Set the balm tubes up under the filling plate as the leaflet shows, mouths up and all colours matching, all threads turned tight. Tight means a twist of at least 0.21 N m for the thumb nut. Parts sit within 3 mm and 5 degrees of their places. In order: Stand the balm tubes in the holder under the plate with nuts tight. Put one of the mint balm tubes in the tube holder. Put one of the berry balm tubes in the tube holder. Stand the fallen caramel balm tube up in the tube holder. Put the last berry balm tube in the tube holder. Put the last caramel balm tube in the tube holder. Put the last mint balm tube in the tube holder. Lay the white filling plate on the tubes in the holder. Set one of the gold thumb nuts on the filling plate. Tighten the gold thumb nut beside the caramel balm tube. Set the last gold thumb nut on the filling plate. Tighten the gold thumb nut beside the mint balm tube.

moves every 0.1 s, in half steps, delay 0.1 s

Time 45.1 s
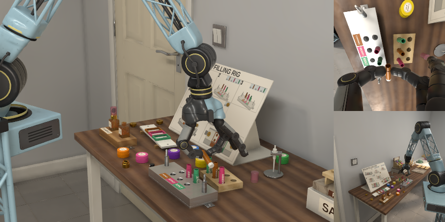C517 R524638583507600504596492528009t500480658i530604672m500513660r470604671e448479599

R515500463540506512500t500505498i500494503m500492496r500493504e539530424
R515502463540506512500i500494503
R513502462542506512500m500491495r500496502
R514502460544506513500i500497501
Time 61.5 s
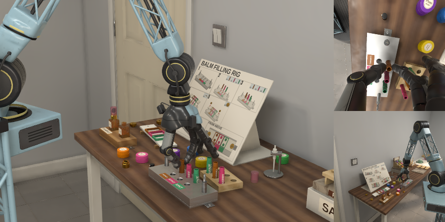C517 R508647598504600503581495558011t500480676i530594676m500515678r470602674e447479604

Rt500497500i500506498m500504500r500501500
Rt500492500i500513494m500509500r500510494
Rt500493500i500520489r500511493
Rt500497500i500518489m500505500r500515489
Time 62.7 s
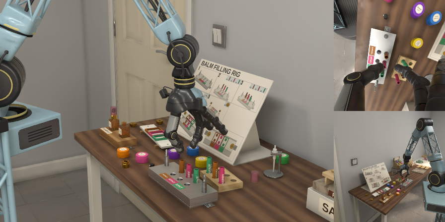C517 R513634595505600503575494566027t500474676i530623658m500524678r470624658e439474602

R593504452501452498500
R575512466501460498500
R553524476501470498500
R529528486501484498500
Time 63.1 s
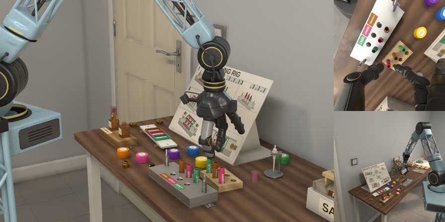C517 R534635586502600506546494589027t500474676i530623659m500524678r470624657e454484592

R510526495
R500516500
hold
hold
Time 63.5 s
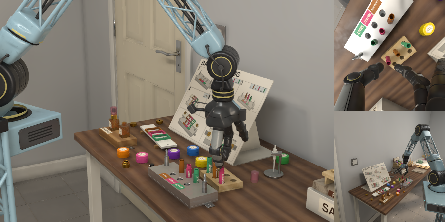C517 R536640584503600506542493591027t500474676i530623659m500524678r470624657e457486591

hold
hold
R498510499
R498520501
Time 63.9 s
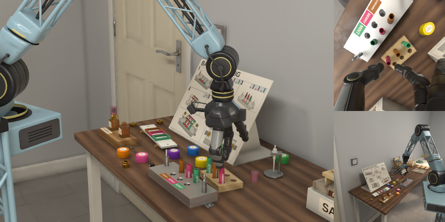C517 R536640584503600506542493591027t500474676i530623659m500524678r470624657e457486591

R499528502
R500528500
R500522500
R500516500t500502500i500502498m500499500
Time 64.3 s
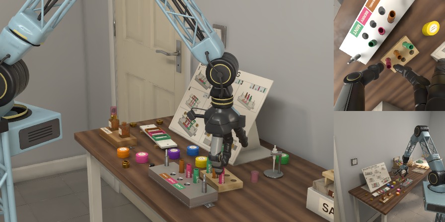C517 R536645584503600506542493591027t500474676i530623659m500524678r470624657e460488591

R500510500t500505500m500495500
Rm500492500
R500500500t500505500m500496500
Rt500505500m500495500
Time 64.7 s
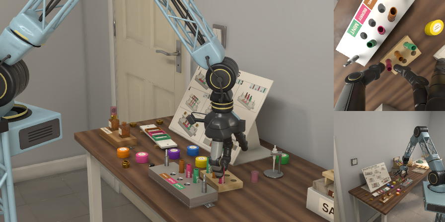C517 R536648584503600506542493591017t500478676i530622660m500519678r470624657e461489590

Rt500505500m500496500
Rt500501499m500498499
Rt500504498i500501499m500493497r500497503
Rt500507497i500497503m500488495r500493506
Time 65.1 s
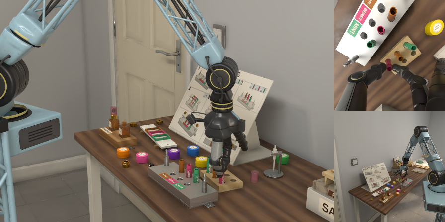C517 R536648584503600506542493591012t500481676i530622660m500516678r470624657e461489590

R500498500t500509497i500493506m500487495r500493506
R498484499i500491507r500492506
R498468499500498500500i500492506r500492506
R491456502500494500500i500494504r500492506
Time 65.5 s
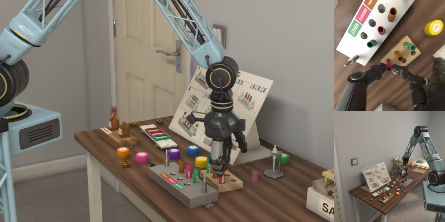C517 R536645584503600506542493591009t500482675i530614666m500514677r470616664e459487590

R481452501500486500500i500495503r500492505
R462450501500470500500i500495503r500492505
R446450501500458500500i500494503r500492505
R437452502500452500500i500494503r500492504
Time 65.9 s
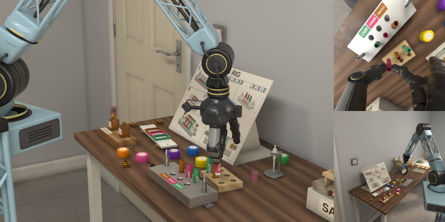C517 R532636585503600507530493595009t500482675i530608670m500514677r470607670e452482589

R437454502499450502500i500494503
R439454503499450502500i500494503r500496502
R439454503499450502500i500494503r500496502
R443460502499450502500
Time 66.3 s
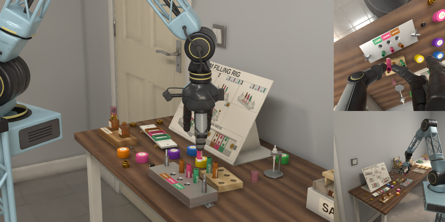C517 R517625585500600507489493599009t500482675i530599674m500514677r470598675e434472586

R449478502499454502500i500496501
R462522501501468502500
R475562501502486501500
R490576499500496500500
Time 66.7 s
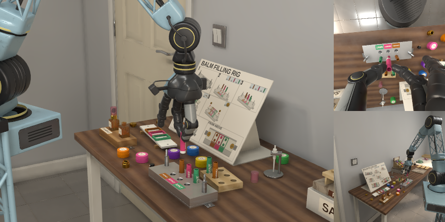C517 R506625586498600506461493592009t500482675i530594676m500514677r470596676e432471585

R498568499
R499550502
R500532500
R500514500500500500500
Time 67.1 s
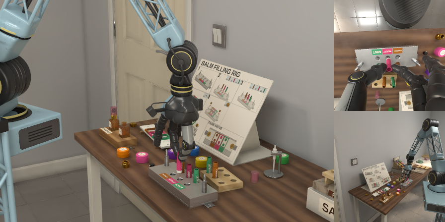C517 R506638586498600506461493592009t500482675i530594676m500514677r470596676e440475583

hold
R500500500
hold
hold
hold
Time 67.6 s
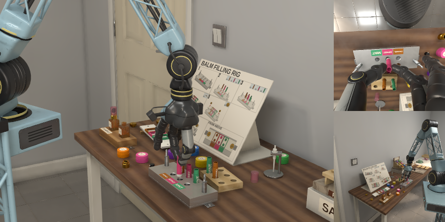C517 R506639586497600506460493592009t500482675i530594676m500514677r470596676e441476583

R500504500498500499500
R500508500499500498500
R500508500499500498500
R500506500
R500508500
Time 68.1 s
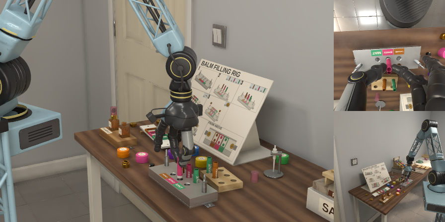C517 R506641585499600505460495592009t500482675i530594676m500514677r470596676e442476584

R500512500
R500518500
R500522500
R498522499
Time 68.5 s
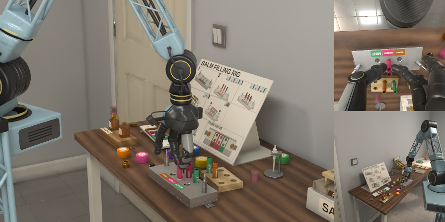C517 R506644586499600505460495592009t500482675i530594676m500514677r470596676e445478583

R498518499t500506498m500491497r500499500
R500512500t500502499m500497499
R500506500t500499500m500501500r500501500
R500502500r500501500
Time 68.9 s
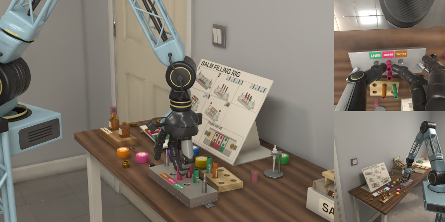C517 R506647585499600505460495592010t500482675i530594676m500515677r470595676e447479583

Rt500499500
Rt500499500m500501500
Rt500497500i500502499m500503500r500502499
Rt500493500i500511495m500507500r500511494
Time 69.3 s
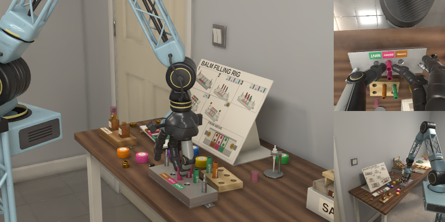C517 R506648585499600505460495592013t500480675i530594676m500517677r470596676e447479583

Rt500494500i500520489r500517490
Rr500516490
R500498500i500515490r500516489
R500482500i500511492r500512490
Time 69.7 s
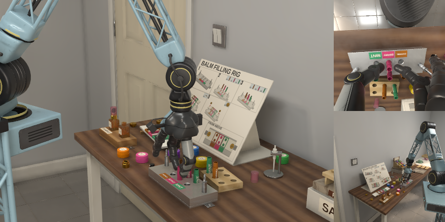C517 R506648585499600505460495592025t500475676i530611667m500523677r470611668e447479583

R500464500i500509493r500508493
R503444503500502500500i500506495r500503497
R513436506500508500500r500503497
R531460509500524500500m500501501r500503497
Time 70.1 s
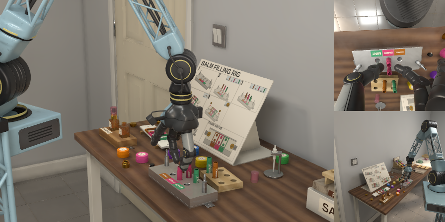C517 R506640586499600505461495592026t500474675i530623658m500523677r470619662e441476584

R546492513502540501500
R558510517501546502500r500503497
R561514520502546501500r500503497
R559514519500546500500
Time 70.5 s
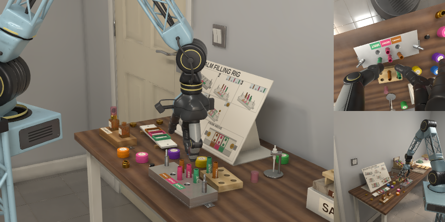C517 R517636589500600506490494599027t500474675i530624657m500524678r470617664e445478588

R558514517500546500500r500505496e539524532
R551512517502542501500r500506495e533522529
R544510515502534499500r500506495
R531508509501524498500r500505496
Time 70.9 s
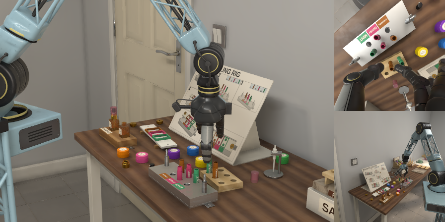C517 R527639592501600507519493598027t500474675i530624657m500524678r470618663e452482593

R519504506501516498500r500505496
Rr500505496
hold
hold
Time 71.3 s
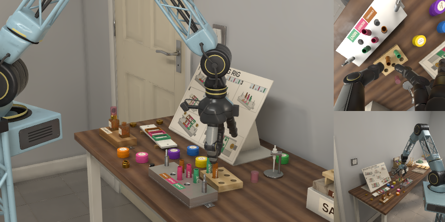C517 R532640594502600507532493594027t500474675i530624657m500524678r470623658e455484595

hold
R500510500
R498520499498500501500
R498528499
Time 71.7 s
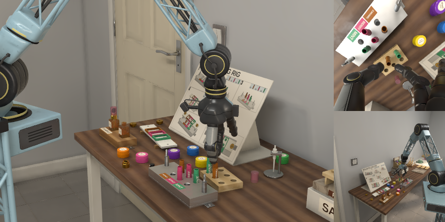C517 R532641594503600507532493595027t500474675i530624657m500524678r470625657e455484595

R499526502
R500522500
R500518500t500501501m500498500
R500510500t500504501m500494500
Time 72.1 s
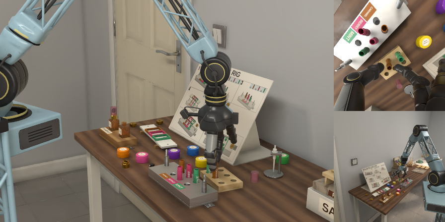C517 R532647593502600506532494595027t500474676i530624657m500524678r470625657e459488595

Rt500508500
R500500500t500506500m500494500
Rt500506500m500494500
Rt500502499m500496498r500499501
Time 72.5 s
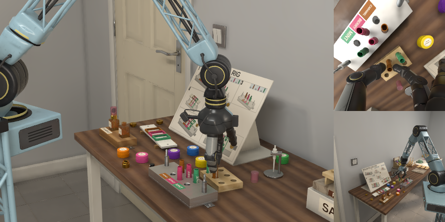C517 R532648593502600506532494595015t500480676i530624657m500519678r470625657e459488595

Rt500506498i500496503m500491497r500496503
Rt500509496i500493506m500487494r500493506
Rt500510496i500492506m500486494r500492506
R499496502i500492506r500492506
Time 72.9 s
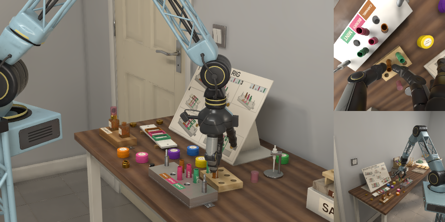C517 R532648593502600506532494595010t500482676i530621660m500515678r470621660e460488595

R499482502i500492506m500487495r500492506
R496466499i500492505r500492505
R485452500500498500500i500492505r500492505
R468444501500496500500i500492505r500492505
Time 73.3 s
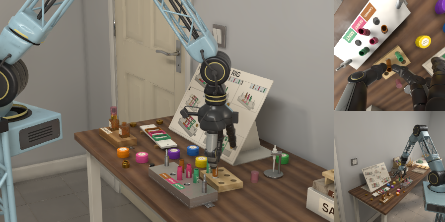C517 R532644594502600506532494595009t500482675i530611668m500515677r470611667e457486595

R439434503500494500500i500492505r500492505
R412428501500492500500i500492505r500492505
R399424502500490500500i500493504r500493504
R401432502499490502500
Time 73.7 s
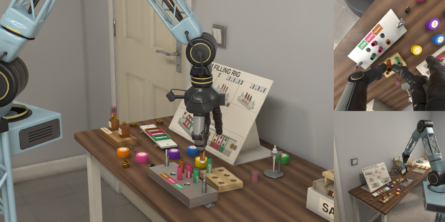C517 R520630594502600506528494596009t500482675i530601674m500515677r470601674e441475595

R420482502501492502500
R444540500
R471572498499498504500
R490572499
